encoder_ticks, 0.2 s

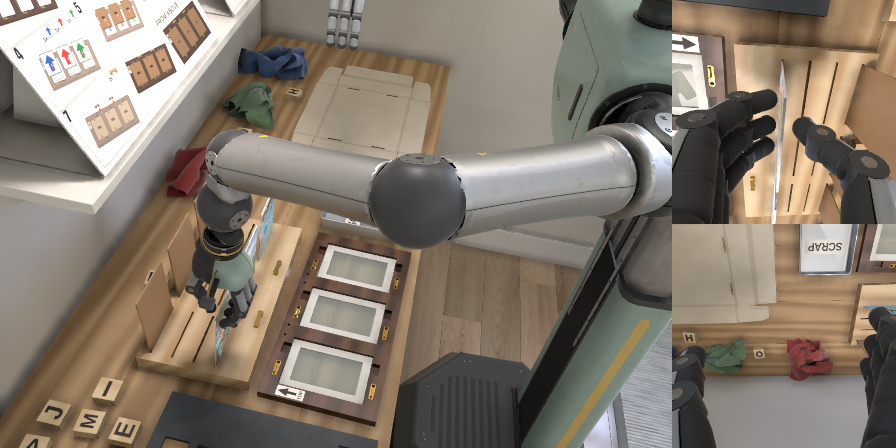R joints 142 36 -134 100 -76 38 52, 530 -280 408, 0 0 -100, 0 100 0, 126, tips 0 -75 145, 23 74 147, 0 74 147, -23 74 147. L joints 99 36 -117 75 -67 9 -52, 640 296 158, 8 0 -100, 100 -5 8, 13, tips 0 16 145, 23 -14 146, 0 -14 146, -23 -14 147. Torso joints 788. Base. Camera 414 912 963, 6 -73 -68, -99 -15 8
3664,2461,525,3183,1187,2475,2642,126,0,-75,145,23,74,147,0,74,147,-23,74,147,3170,2460,721,2906,1288,2151,1453,13,0,16,145,23,-14,146,0,-14,146,-23,-14,147,788,0,0,2048

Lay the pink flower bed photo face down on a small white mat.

3664,2461,525,3183,1187,2475,2642,126,0,-75,145,23,74,147,0,74,147,-23,74,147,3170,2461,721,2907,1289,2151,1453,10,0,13,145,23,-12,146,0,-12,146,-23,-10,146,788,0,0,2048
